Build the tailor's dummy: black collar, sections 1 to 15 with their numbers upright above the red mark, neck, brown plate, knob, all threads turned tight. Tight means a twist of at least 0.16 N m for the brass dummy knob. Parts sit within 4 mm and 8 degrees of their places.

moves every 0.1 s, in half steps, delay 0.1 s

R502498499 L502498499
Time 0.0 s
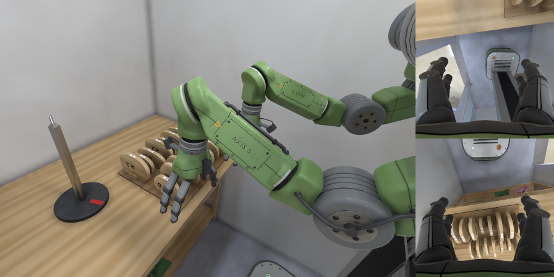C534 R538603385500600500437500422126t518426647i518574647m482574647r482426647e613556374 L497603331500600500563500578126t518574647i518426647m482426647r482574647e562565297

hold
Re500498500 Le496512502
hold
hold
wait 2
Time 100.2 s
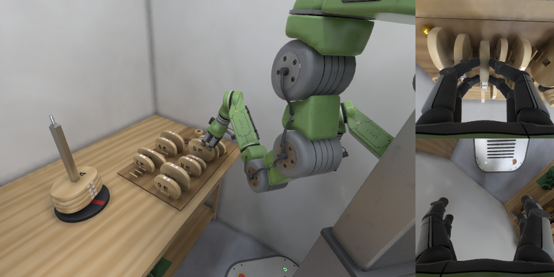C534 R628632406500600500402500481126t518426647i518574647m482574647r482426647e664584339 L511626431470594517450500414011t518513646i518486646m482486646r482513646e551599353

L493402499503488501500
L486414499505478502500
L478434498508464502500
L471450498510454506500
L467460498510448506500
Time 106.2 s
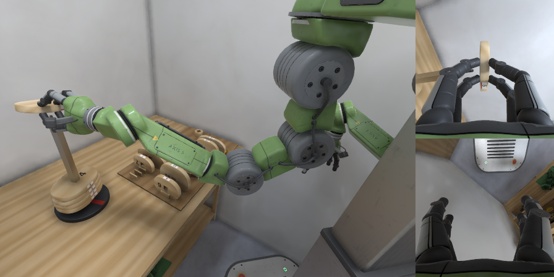C534 R628632406500600500402500481126t518426647i518574647m482574647r482426647e664585340 L402565361409505540501401516011t518513646i518486646m482486646r482513646e530592343

L504512482530516497500
L505516488520512498500
L504514495511506499500i500538475m500537477
L503510501
hold
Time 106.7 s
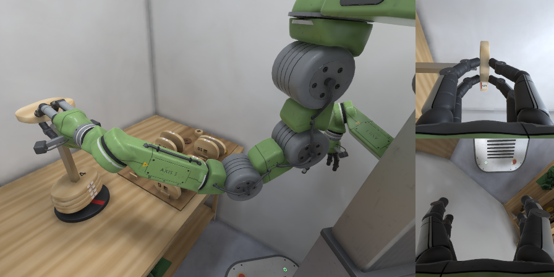C534 R627632406500600500402500481126t518426647i518574647m482574647r482426647e664585340 L403569358413500549500400500011t518513646i518486646m482486646r482513646e529594341

hold
hold
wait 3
L504496500
hold
hold
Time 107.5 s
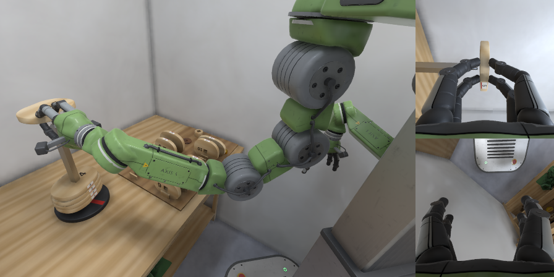C534 R628632406500600500402500481126t518426647i518574647m482574647r482426647e664585340 L403569358413500549500400500011t518513646i518486646m482486646r482513646e529594341

L503498501
hold
L503502501
L503508501499500498500
L503516501
L503522501498498496500
L503526501
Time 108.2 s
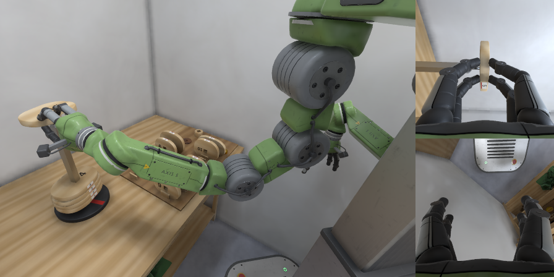C534 R628632406500600500402500481126t518426647i518574647m482574647r482426647e664585340 L403573358412502548498400501011t518513646i518486646m482486646r482513646e530594341

L503528501
L503526501
L503524501
L503528501
L503540501
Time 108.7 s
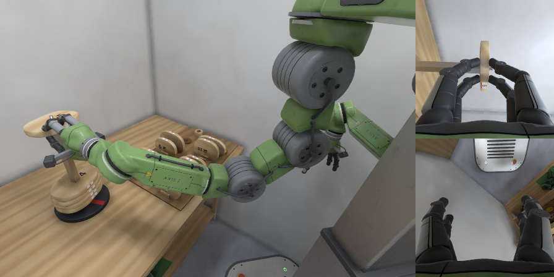C534 R628632406500600500402500481126t518426647i518574647m482574647r482426647e664585340 L403580358412502548498400501011t518513646i518486646m482486646r482513646e532596341

L503566501
L501580502
L501594502
L501596502
L503598501
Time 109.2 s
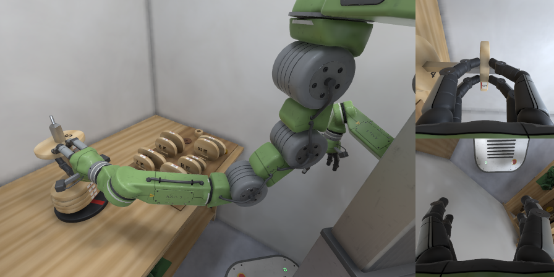C534 R628632406500600500402500481126t518426647i518574647m482574647r482426647e664585340 L403602358412502548498400501011t518513646i518486646m482486646r482513646e534601342

L503596501
L501586502
L501568502
L504544503
L504524503
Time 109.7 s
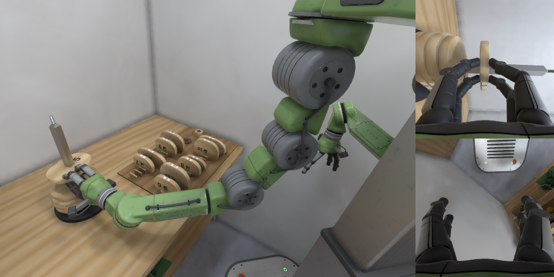C534 R627632406500600500402500481126t518426647i518574647m482574647r482426647e664585340 L403624358412502548498400501011t518513646i518486646m482486646r482513646e532604341

L501508502
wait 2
Lt500479490i500530484m500529485r500472486
Lt500493497i500511496m500511496r500490496
Lt500501500i500500501m500499500r500501500
Lt500501500i500499500
Lt500501500i500499500m500499500r500501500
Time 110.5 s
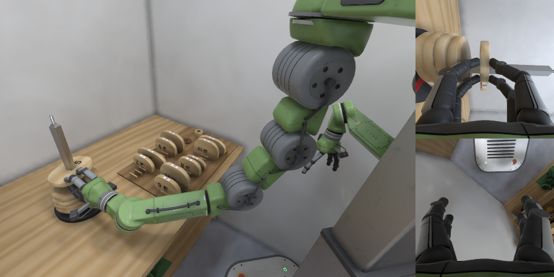C534 R628632406500600500402500481126t518426647i518574647m482574647r482426647e664585340 L403624358412503548497400501015t518515647i518484647m482484647r482515646e532604341

Lt500502500i500499499m500499500r500501500
Lt500502499i500498499m500498499r500502499
hold
Lt500501500r500501500
Lm500499500
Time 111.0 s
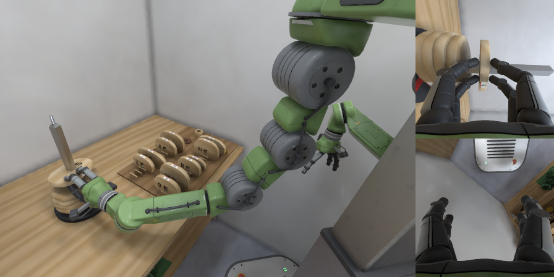C534 R628632406500600500402500481126t518426647i518574647m482574647r482426647e664585340 L403624359412503548498400501020t518517646i518481646m482481646r482517646e532604341

hold
L504498500
L506500499500502500500m500501500
L510504497
L511506494
L512508493
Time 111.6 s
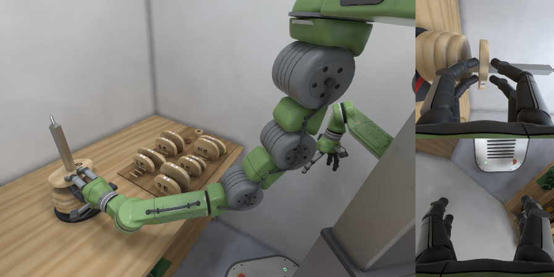C534 R628632406500600500402500481126t518426647i518574647m482574647r482426647e664585340 L404625358413503549497400501021t518518646i518481646m482480646r482517646e533604341

L514510492
L517506493
L518498492m500501500
L524486489497504499500
L530478488496508500500t500501500r500501500
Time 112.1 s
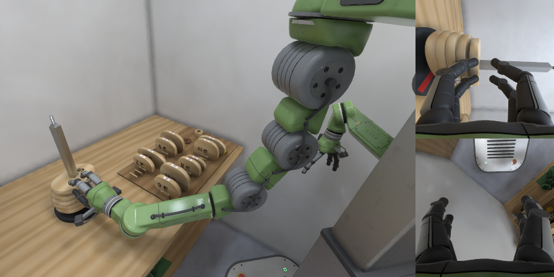C534 R628632406500600500402500481126t518426647i518574647m482574647r482426647e664585340 L408627356413503549497400501021t518518646i518481646m482481646r482517646e536605341

L535474492489518501500
L536480499484530500500
L534488504479538500500
L534496508475546500500m500499500
L535498510473548501500
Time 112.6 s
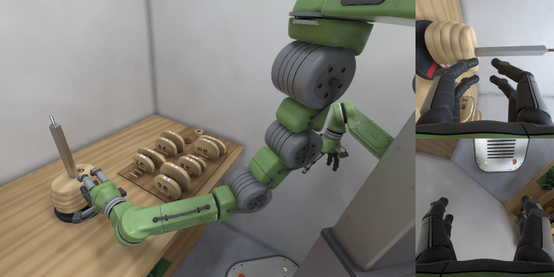C534 R628632406500600500402500481126t518426647i518574647m482574647r482426647e664585340 L419622356430513570500402518022t518519646i518481646m482482646r482518646e534603338

L536498512471548502500
L540498514470548503500
L541496516467548507500
L544498517465546508500
L546498518465544508500
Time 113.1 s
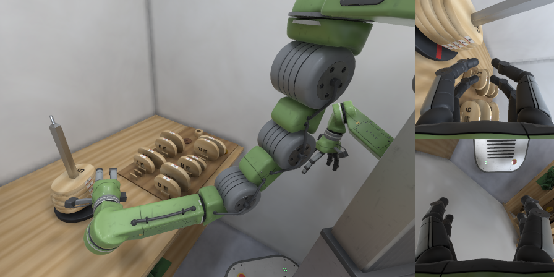C534 R628632406500600500402500481126t518426647i518574647m482574647r482426647e664585340 L430623361463534586517411543022t518519646i518481646m482481646r482518646e525599334

L550496520463544511500
L554498523461542512500
L557498525459538513500
L561500528459536516500
L565500530456532515500
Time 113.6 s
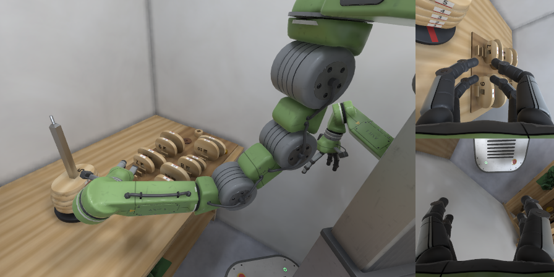C534 R628632406500600500402500481126t518426647i518574647m482574647r482426647e664585340 L445624366487562577545434561022t518519646i518481646m482481646r482518646e527597338

L566500532453526514500
L564500533451518515500
L561502535450510514500
L561502537450502509500
L563502536448494506500
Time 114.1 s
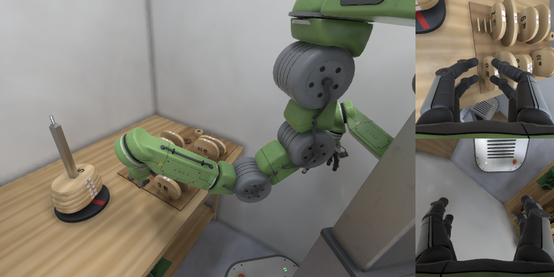C534 R628632406500600500402500481126t518426647i518574647m482574647r482426647e664585340 L460625373487587547559469574022t518519646i518481646m482481646r482518646e542599345

L569504530454490503500
L570502523462488501500
L555502513472488499500
L538502507484492500500
L520502503493496499500
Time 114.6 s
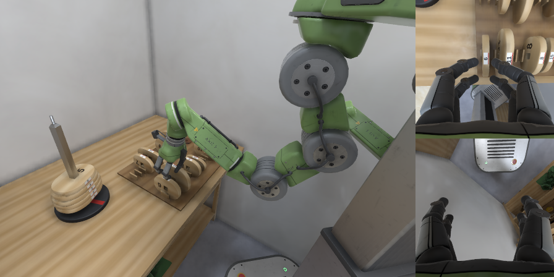C534 R628632406500600500402500481126t518426647i518574647m482574647r482426647e664585340 L476626379482598512551499586022t518519646i518481646m482481646r482518646e553598345

hold
hold
hold
hold
hold
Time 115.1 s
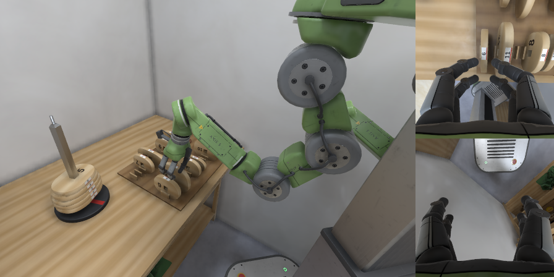C534 R628632406500600500402500481126t518426647i518574647m482574647r482426647e664585340 L478626379482598510550500586022t518519646i518481646m482481646r482518646e553598345

hold
hold
L499500498
hold
L500500500
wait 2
L501500497
L500502496
L498504496
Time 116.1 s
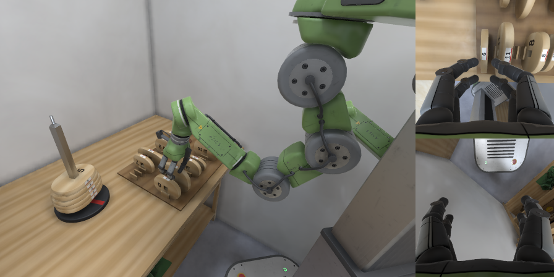C534 R628632406500600500402500481126t518426647i518574647m482574647r482426647e664585340 L478627379482598510550500586022t518519646i518481646m482481646r482518646e553598345

L498508496
L499510498
L500510500
L502510499
L502510499
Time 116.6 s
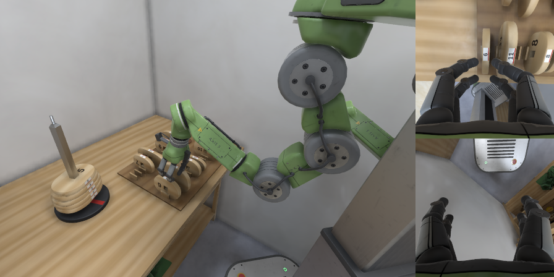C534 R628632406500600500402500481126t518426647i518574647m482574647r482426647e664585340 L477630378482598510550500586022t518519646i518481646m482481646r482518646e554599345

L500510500
L500510500
L502510499
L502510499
L500510500
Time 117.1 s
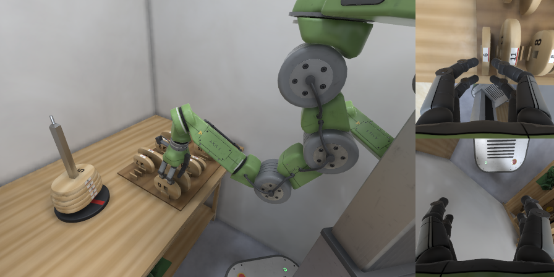C534 R628632406500600500402500481126t518426647i518574647m482574647r482426647e664585340 L477632378482598510550500586022t518519646i518481646m482481646r482518646e554600345

L500510500
L502510499
L502510499
L500510500
L500510500
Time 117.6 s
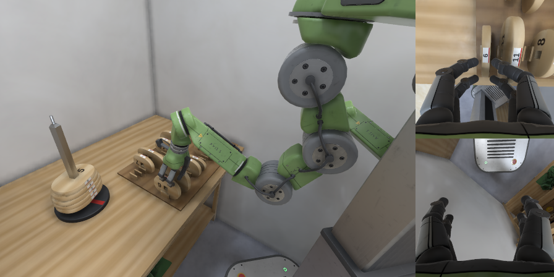C534 R628632406500600500402500481126t518426647i518574647m482574647r482426647e664585340 L477635378482598510550500586022t518519646i518481646m482481646r482518646e555600344

L502510499
L502510499
L500510500
L500510500
L502510499
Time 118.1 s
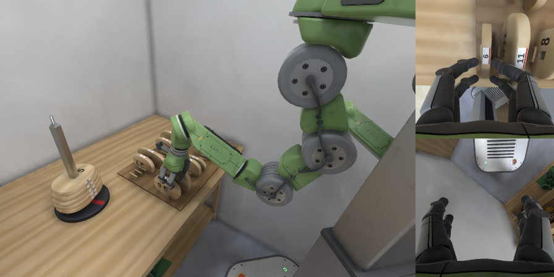C534 R628632406500600500402500481126t518426647i518574647m482574647r482426647e664585340 L477638378482598510550500586022t518519646i518481646m482481646r482518646e556601344

L502510499r500501500
L500510500
L500508500
L500506500r500501500
Lr500501500
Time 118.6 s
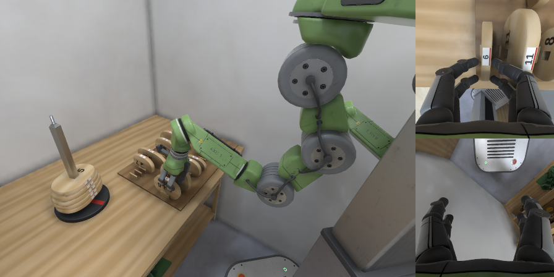C534 R628632406500600500402500481126t518426647i518574647m482574647r482426647e664585340 L477641378482598510550500586022t518519646i518481646m482481646r482519646e556602344

Lr500500501
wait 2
Lr500498499
Lt500496500i500504500m500504500r500494499
hold
Lt500496500i500504500r500496500
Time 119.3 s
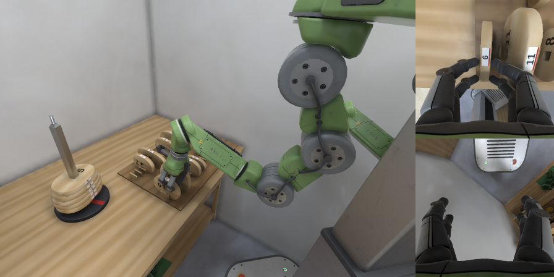C534 R628632406500600500402500481126t518426647i518574647m482574647r482426647e664585340 L477641378482598510550500586017t518516646i518483646m482483646r482515646e556602344

Lt500501500i500501500m500499500r500501500
Lt500493497i500511496m500511496r500489496
Lt500482492i500525488m500525488r500475487
Lt500473486i500536479m500536479r500463478
Lt500474486i500536478m500536479r500464478
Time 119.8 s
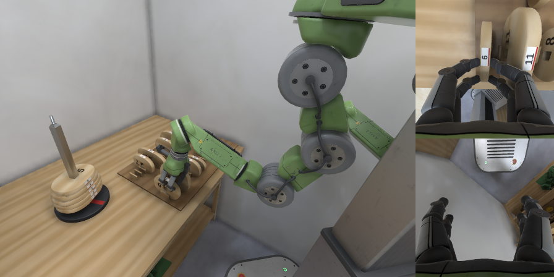C534 R628632406500600500402500481126t518426647i518574647m482574647r482426647e664585340 L477641378482598510550500586011t518513646i518486646m482485645r482513645e556602344

L502494499
L502486499
L504472503499500503500
L505458504498500508500
L509446509489500517500
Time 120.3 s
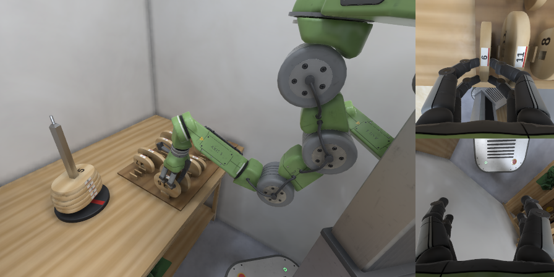C534 R628632406500600500402500481126t518426647i518574647m482574647r482426647e664585340 L478634379478597508550504586011t518513646i518486646m482485645r482513645e557601344

L515436515481500527500
L522434520475502534500
L523434521469506540500
L518436520468506541500
L509436520468504538500
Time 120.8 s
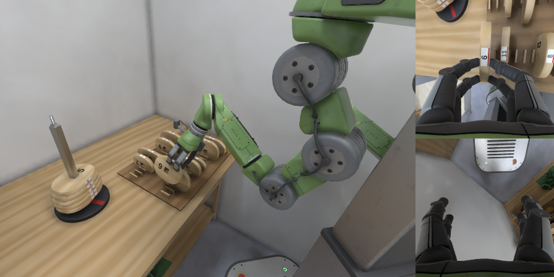C534 R628632406500600500402500481126t518426647i518574647m482574647r482426647e664585340 L482618383450585487546539580011t518513646i518486646m482485645r482513645e558599339

L495428519473500533500
L475418516478494526500e466498551
L456410511481488520500e457494572
L442404507485486518500e448486584
L436400501485486515500
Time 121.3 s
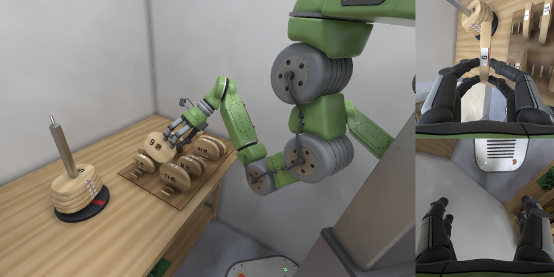C534 R628632406500600500402500481126t518426647i518574647m482574647r482426647e664585340 L473595386433567467529564571011t518513646i518486646m482485645r482513645e548597354

L432400492484486516500
L429404487482490517500
L426408482479494516500
L420418480477502517500
L411426480476508518500
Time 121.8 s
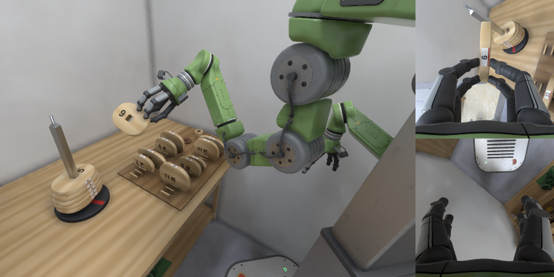C534 R628632406500600500402500481126t518426647i518574647m482574647r482426647e664585340 L452569382429550451514578560011t518513646i518486646m482485645r482513645e533591370

L404438480473516517500
L398450481473524517500
L393468479473532517500
L392480478473538517500
L400492473473542517500
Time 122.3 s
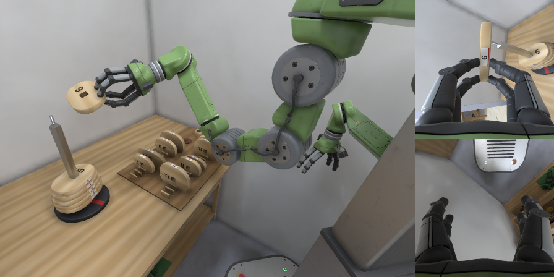C534 R628632406500600500402500481126t518426647i518574647m482574647r482426647e664585340 L421557376411526462513593533011t518513646i518486646m482485645r482513645e524590367

L411504467476548518500
L424512462480552518500
L440518458482552517500
L460522456484552516500
L476524456486552517500
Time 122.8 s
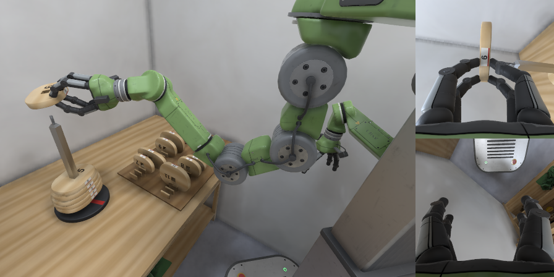C534 R627632406500600500402500481126t518426647i518574647m482574647r482426647e663585340 L403560368401511498511599512011t518513646i518486646m482485645r482513645e528595352

L489526460488550516500
L499530464490546515500
L505528472493538513500
L506526483497526511500
L507520492498516508500
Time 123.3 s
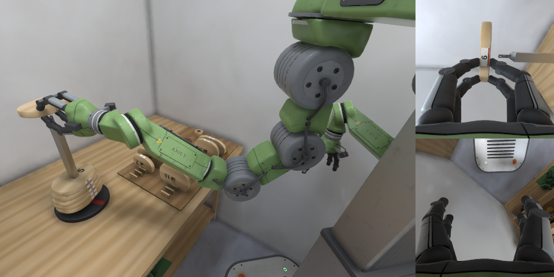C534 R628632406500600500402500481126t518426647i518574647m482574647r482426647e664585340 L402567361406501534502600501011t518513645i518486646m482485645r482513645e531599344

L505514497499506503500
L504506498
L503502501
hold
hold
hold
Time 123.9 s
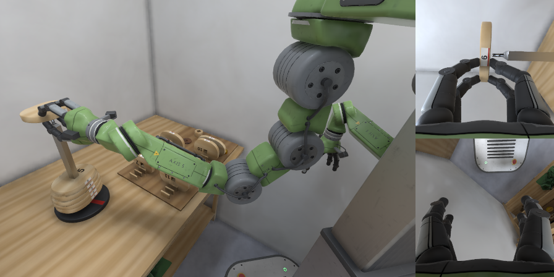C534 R628632406500600500402500481126t518426647i518574647m482574647r482426647e664585340 L402569361407500536501600500011t518513645i518486646m482485645r482513645e531600343

hold
hold
L504496500
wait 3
L503502501
L503506501
L504514500499502498500
